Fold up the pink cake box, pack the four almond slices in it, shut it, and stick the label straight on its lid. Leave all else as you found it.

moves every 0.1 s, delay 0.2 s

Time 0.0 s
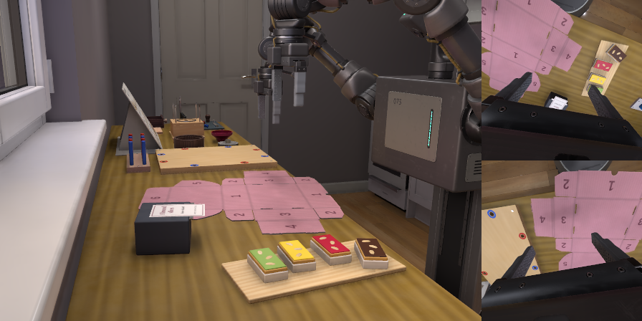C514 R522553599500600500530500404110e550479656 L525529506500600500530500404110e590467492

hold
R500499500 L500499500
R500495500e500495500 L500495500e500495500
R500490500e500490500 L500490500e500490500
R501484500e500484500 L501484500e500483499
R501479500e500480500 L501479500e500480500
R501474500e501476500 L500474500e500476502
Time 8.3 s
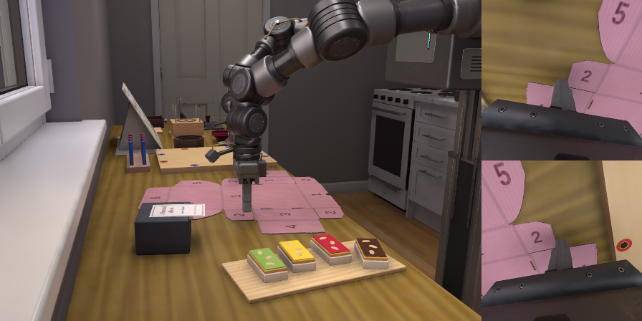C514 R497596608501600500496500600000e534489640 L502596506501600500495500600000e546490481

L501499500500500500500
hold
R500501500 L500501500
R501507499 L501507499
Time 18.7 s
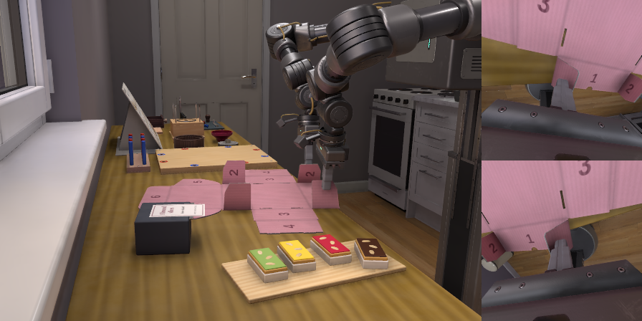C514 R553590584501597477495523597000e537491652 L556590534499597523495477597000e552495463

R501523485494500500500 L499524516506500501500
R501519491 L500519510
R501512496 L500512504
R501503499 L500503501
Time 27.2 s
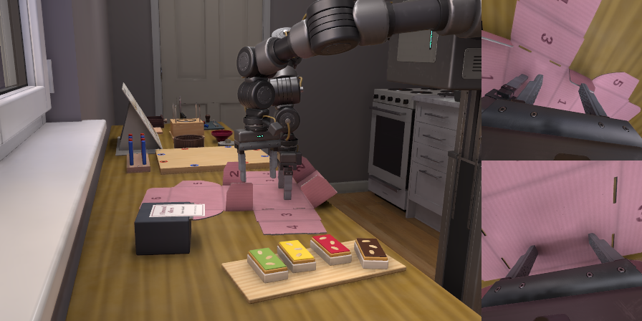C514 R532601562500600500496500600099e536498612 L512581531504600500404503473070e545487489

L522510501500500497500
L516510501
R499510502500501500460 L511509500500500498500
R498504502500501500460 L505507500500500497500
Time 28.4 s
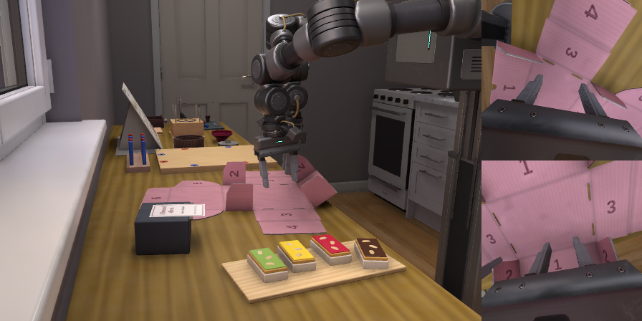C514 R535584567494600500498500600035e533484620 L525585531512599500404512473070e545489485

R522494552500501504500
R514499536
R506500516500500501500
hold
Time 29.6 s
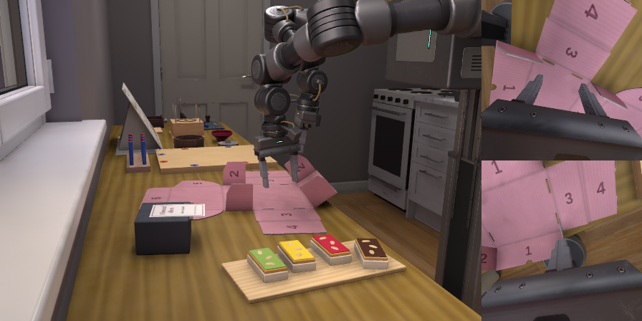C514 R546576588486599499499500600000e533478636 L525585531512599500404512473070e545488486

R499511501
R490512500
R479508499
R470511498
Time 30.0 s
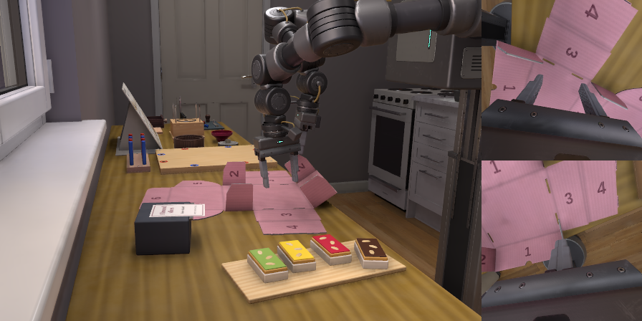C514 R546578588486599500499500600000e533480636 L525585532512599500404512473070e545489486

R467514498
R467519498
R470523498
R476523499
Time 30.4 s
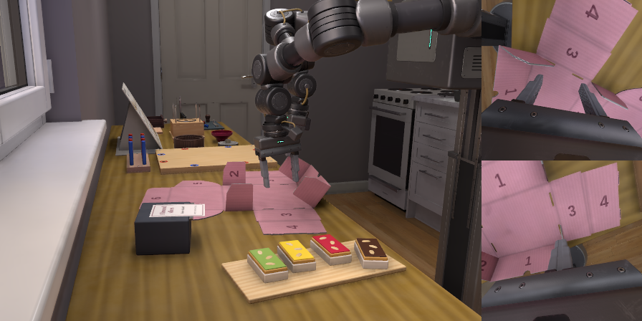C514 R536579587486599500499500600000e534481639 L526585531512599500404512473070e545489486

R483517499500500500500 L500500500500501500500
R492510499 L501499497501508500500
R497506499 L501498495502515500500
L501498493503520500500
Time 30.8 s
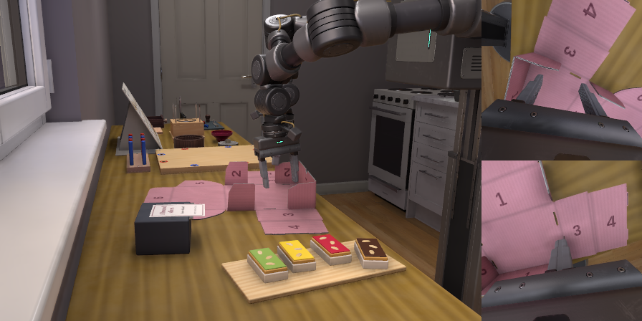C514 R526586587486599500500500600000e534485639 L525585532512599500404512474070e545489486

R500504500 L500500494502520501500
L500502496501514506500
L500503498500507511500
L500504499500502510500
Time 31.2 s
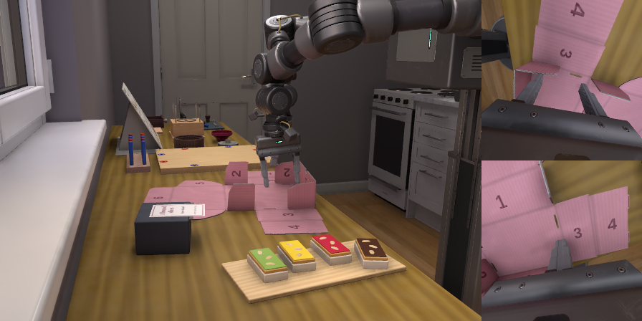C514 R525587587486599500499500600000e534486639 L526585529512599500401512495070e545487484

R502500502 L500505499500500506500
R506488512e500486512
R510476525 L500507499
R508476540
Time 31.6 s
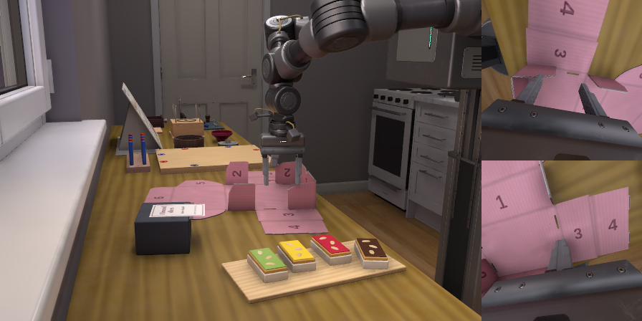C514 R526587587486599500500500600000e534486639 L526584529501600500400501502070e546486480

R503486549 L500507500499500502500
R497499555500500498500
R494507556500500496500
R495517554500500494500
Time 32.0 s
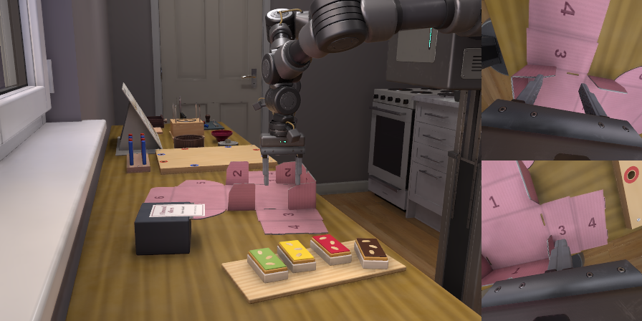C514 R529580599486599500500500600000e536479651 L526585529502600500400502502070e546486480

R496525550501500493500e517512537
R497533546501500491500e514515527
R497534540501500492500e511515519
R498524527500500494500
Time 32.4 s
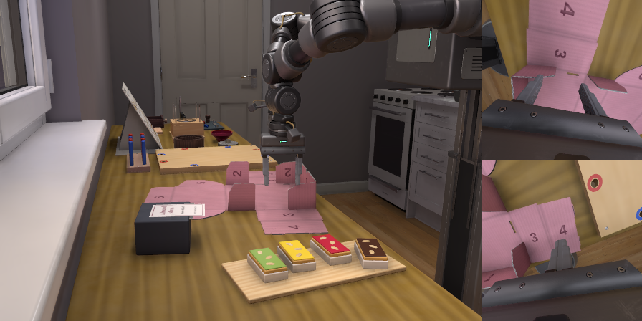C514 R528585620492600500499500600000e543482670 L526585529502600499400502502070e546486481

R500512513
hold
R500500499
hold
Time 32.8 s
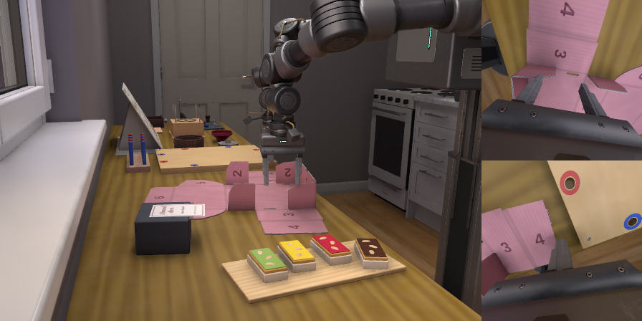C514 R528594631500600500499500600000e547486675 L526585529502600499400502502070e546486481

hold
hold
R498500498
hold
R498500498
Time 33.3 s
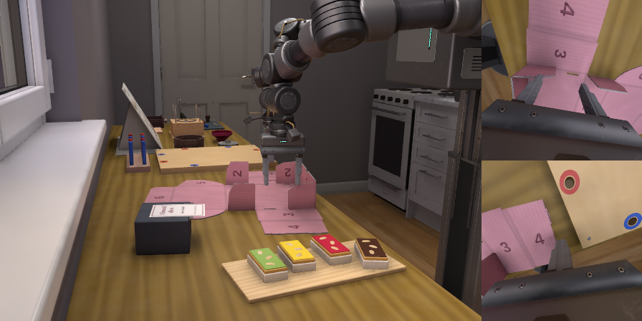C514 R528594631500600500499500600000e547486675 L526585529502600499400502502070e546486481

hold
hold
hold
R492499482 L500501500
R486498463 L500495501
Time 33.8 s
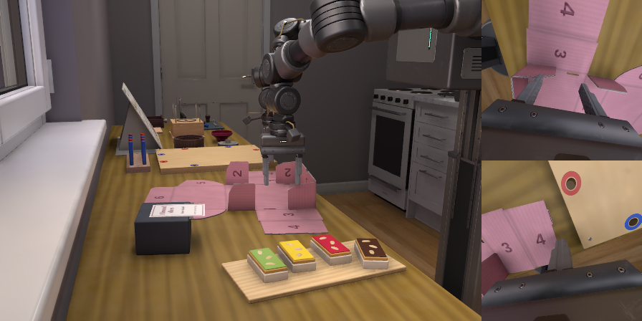C514 R527594630500600500499500600000e546486674 L526585529502600499400502502070e546486481

R481497447 L497490501
R483497444 L494487499
R489498442500499500500 L491487499
R495500442500499501540e485504446 L489487500
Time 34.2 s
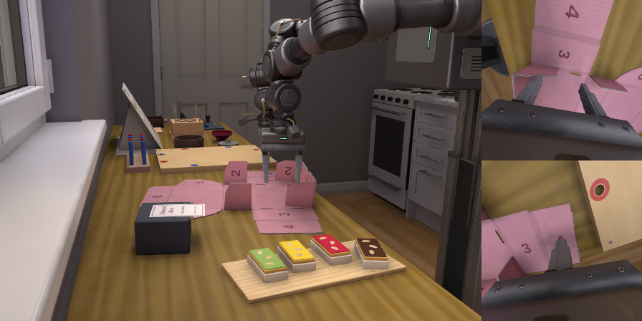C514 R522593617500600500499500600000e542487665 L525582529501600499400501502070e546485480

R500502442500499501540 L487488501500498501500
R502502441500500500540 L486490500500497500500
R504502443500500500540 L485493499500496500500
R504503443500499500540 L483495499500495500500
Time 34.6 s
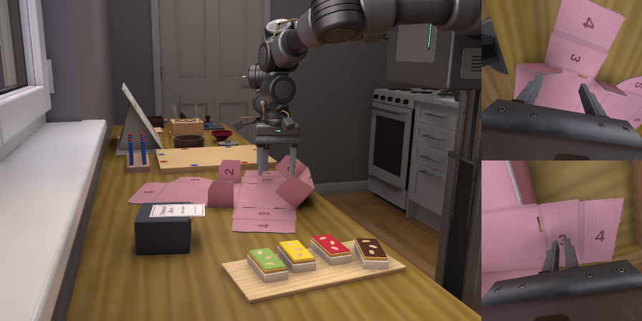C514 R520593596500600500498500600019e535489646 L521577530500600500400500500070e545482481

R508505448500499500540 L483497500500495500500
R513507453500499500540 L483499500500494500500
R521510461500500500531 L483500500500494500500
R526512470 L484501500500494501500
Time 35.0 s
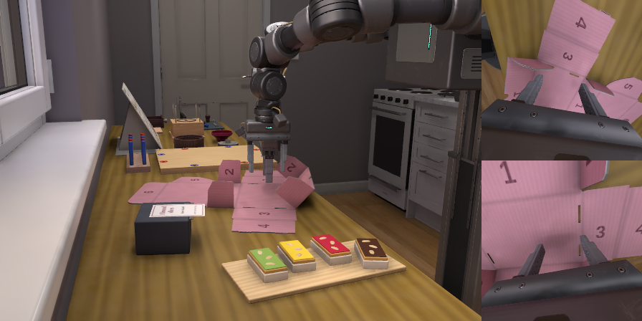C514 R521595575500600500498500600076e534492627 L515576529500600500400500494070e545481483

R528513479 L483501500500495501500e499498511
R526513485 L483501500500495500500e499499513
R517511491499499500500 L482501500500494500500
R508509497 L483501500500494500500
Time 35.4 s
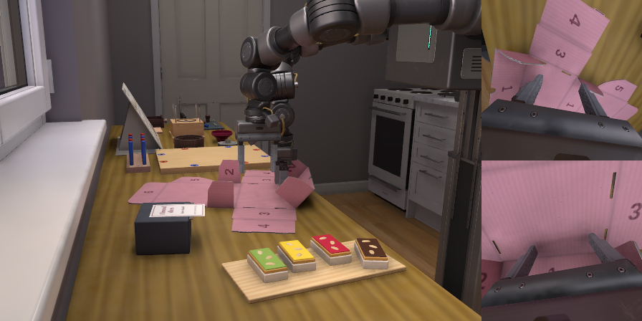C514 R530599564500600500498500600100e535497616 L509576529500600500401500487070e544481487

R500506500 L483502500500494501500
R498504500 L483502500500495500500
R494505500500500500500 L483503500500495500500
R490505500 L483504500500495500500
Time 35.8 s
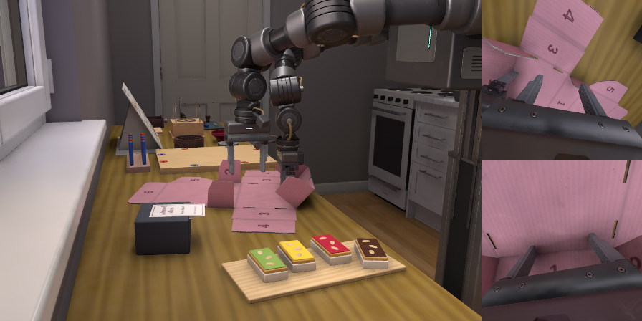C514 R533601562500600500497500600100e536500614 L502576530500600500402500479070e544482492

R487505500 L482505499500494500500
R486506500 L482506498500495500500
R490509501 L482507499
R493511501 L483507499
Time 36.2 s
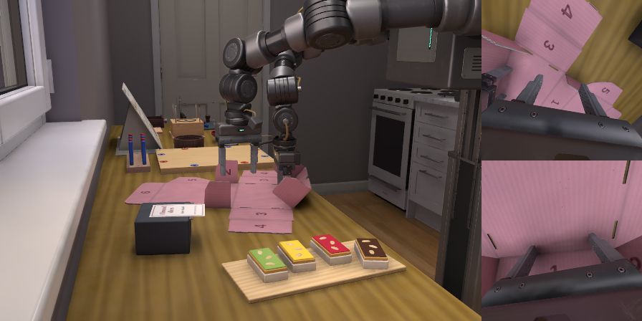C514 R531601562500600500497500600100e536500613 L496577530500600500404500473070e544484499

R496512502 L488505500
hold
hold
L497502499
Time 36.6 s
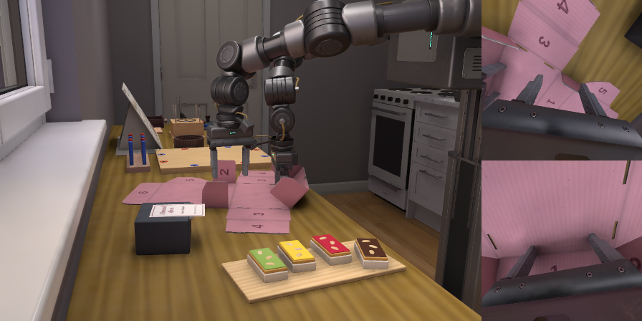C514 R529601562500600500497500600100e536500612 L492579530500600500404500471070e545488508

hold
R498510501
R501507501500499501500
R506505500500497500500e500499499
R513505501500495500500
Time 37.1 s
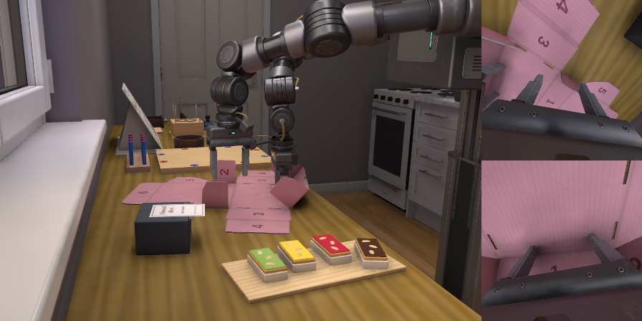C514 R529601562500600500497500600100e536500612 L492579529500600500404500471070e545489509

R519505501500492500500
R522505502500492500500
R519506502500493499500
R514507502500495499500
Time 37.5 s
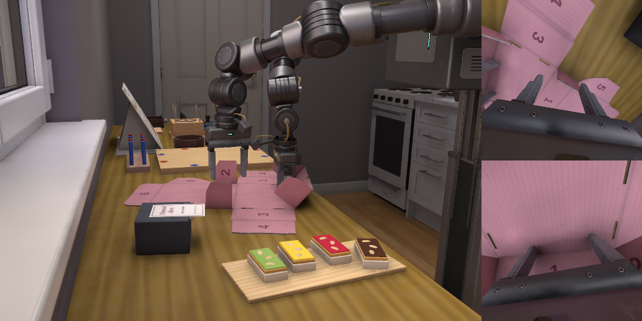C514 R532601562500600500492500600100e536498613 L491580529500600500404500471070e545489509

R508509502
R499501499500500500500
R499500500
hold
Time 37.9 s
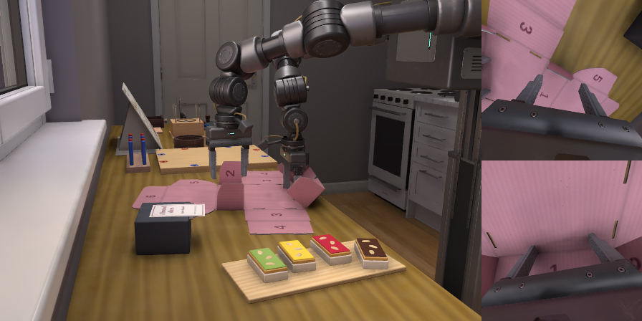C514 R537601562500600500486500599100e536499613 L491579529500600500404500471070e545488509

hold
hold
R500503501 L496511501500501500500
R500506501 L492522502500503500500
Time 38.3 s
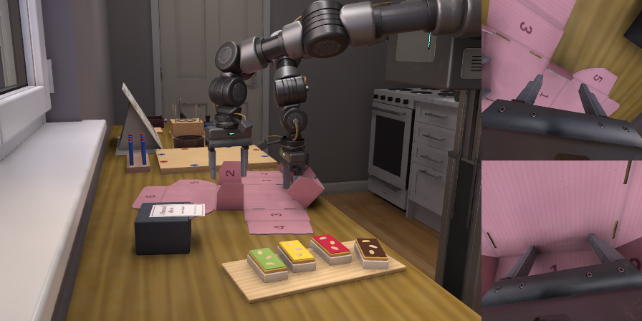C514 R537601562500600500486500599100e536499613 L491579529500600500404500471070e545488509

R500509501 L494534503
R500511501 L497536503e510531518
L503531501
L506520499
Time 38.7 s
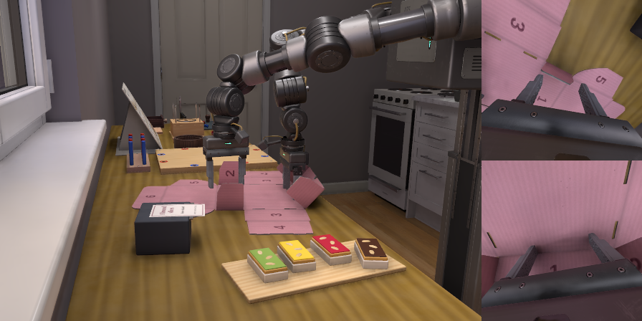C514 R537601562500600500486500599100e536499613 L489587530500600500403500474070e549497518

L506506499
L507497500
L507489501500500499500
L509486501
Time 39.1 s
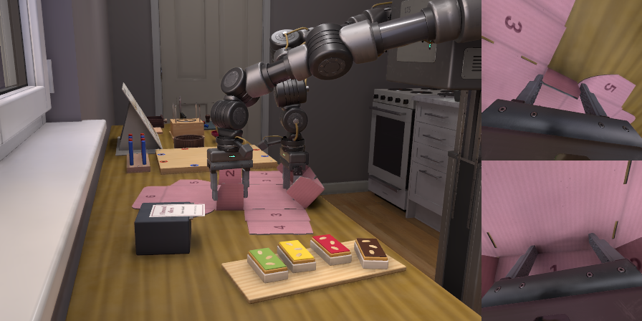C514 R537601562500600500486500599100e536499613 L492594530500600500403500474071e549501517

L513483501500500497500
L518481501
L524481501500500497500
R499512501 L528482501500500497500
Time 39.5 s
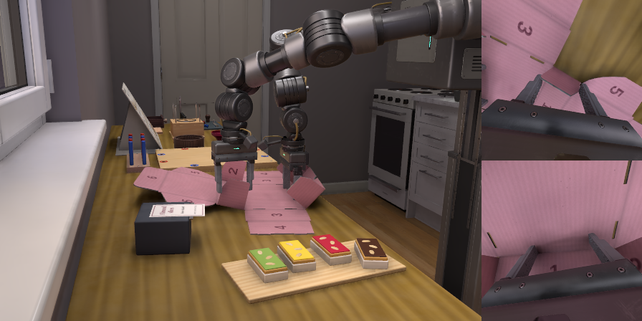C514 R537601562500600500486500599100e536499613 L496588530501600500403501474071e546494508

L532486501501501496500
L534491501501500496500
L534499501500500495500
L532504502500500495500
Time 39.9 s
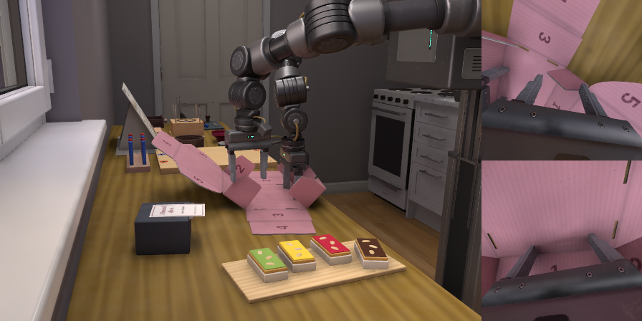C514 R537601562500600500485500599100e536499613 L505581530502600500403502474071e544487495

L529509501
L525513501500500496500
L519514500500500496500
L513514500500500496500
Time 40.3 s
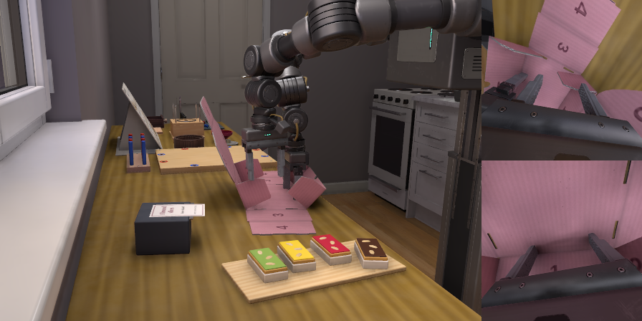C514 R537601562500600500485500599100e536499613 L515581531505600500404505474071e545486487

L507513499500500495500
L503512499501500493500
L500511499
hold
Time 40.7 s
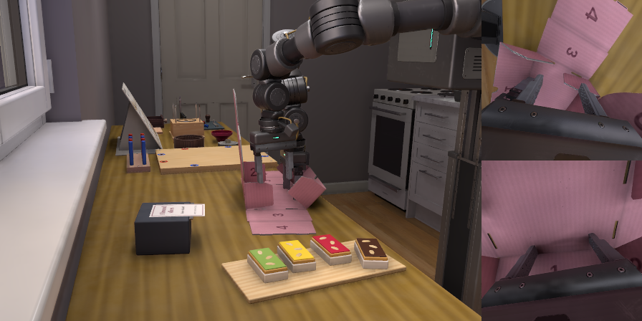C514 R537601562499600500485500599100e536499613 L521582531507600500404507474070e545488485

hold
R499504501500507499460
R499495502500513499460
R497477505500513501460
